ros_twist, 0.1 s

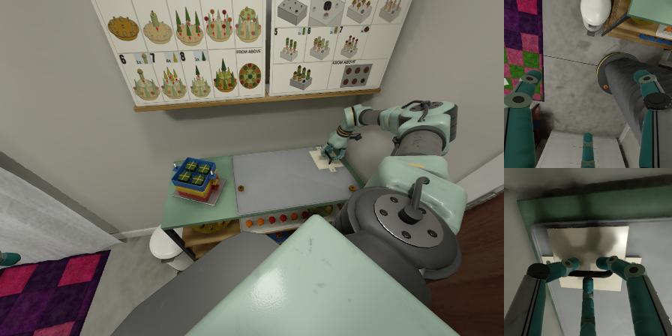R 317 -746 45, 12 -7 -99, -44 89 -12, 29, tips 0 -23 146, 20 11 146, -19 11 147. L 369 287 336, 0 0 -100, 19 -98 0, 142, tips 0 82 147, 71 -41 147, -71 -41 147. Base. Head -39 48. Camera 85 -51 633, 52 -42 -74, -63 -78 0

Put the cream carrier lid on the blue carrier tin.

right_twist: {linear: {x: 0.009, y: -0.002, z: -0.019}, angular: {x: 0.06, y: 0.07, z: 0.00}}
right_gripper: {position: 0.029}
right_thumb: {thumb_x: 0.000, thumb_y: 0.000, thumb_z: 0.000}
right_index: {index_x: 0.000, index_y: 0.000, index_z: 0.000}
right_middle: {middle_x: 0.000, middle_y: 0.000, middle_z: 0.000}
left_twist: {linear: {x: 0.000, y: 0.000, z: 0.000}, angular: {x: 0.00, y: 0.00, z: 0.00}}
left_gripper: {position: 0.142}
left_thumb: {thumb_x: 0.000, thumb_y: 0.000, thumb_z: 0.000}
left_index: {index_x: 0.000, index_y: 0.000, index_z: 0.000}
left_middle: {middle_x: 0.000, middle_y: 0.000, middle_z: 0.000}
cmd_vel: {linear: {x: 0.000, y: 0.000}, angular: {z: 0.00}}
head: {pan: 0.00, tilt: 0.00}
